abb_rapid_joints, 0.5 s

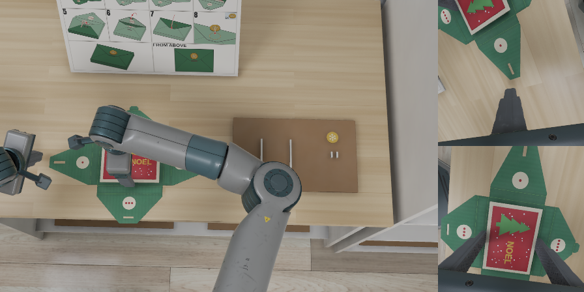R joints 69 44 -69 102 -103 99 -15, 608 -262 20, 0 0 -100, 94 -35 -1, 99. L joints 92 11 -100 89 -106 70 -43, 687 -61 49, 32 -12 -94, -76 57 -33, 0. Torso joints 606. Base. Camera 219 -338 1335, 26 -10 -96, -35 -94 0
T_ROB_R: MoveAbsJ [69.4,43.7,-69.1,101.7,-103.3,99.0,-15.1], vmax, fine, tool0;
T_ROB_R: g_MoveTo 98.8;
T_ROB_L: MoveAbsJ [91.9,10.8,-100.0,88.9,-106.1,70.2,-43.4], vmax, fine, tool0;
T_ROB_L: g_MoveTo 0.0;
Set_torso [606.1];
Set_base [0.0,0.0,0.0];

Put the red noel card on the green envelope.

T_ROB_R: MoveAbsJ [68.8,43.9,-69.3,101.9,-104.1,98.3,-15.3], vmax, fine, tool0;
T_ROB_R: g_MoveTo 113.8;
Set_base [0.0,-0.1,0.0];
